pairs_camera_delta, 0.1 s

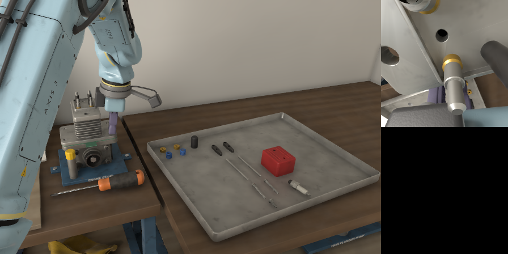R -183 2 827, -17 87 46, -22 -48 85, 9. Base. Camera 507, 3 -88 -48

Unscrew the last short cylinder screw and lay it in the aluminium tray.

position x=+2 y=+2 z=+3 rotation rx=+4.5 ry=-22.2 rz=-11.2 grip=-9 | base forward=+0 left=+0 turn_left=+0.0
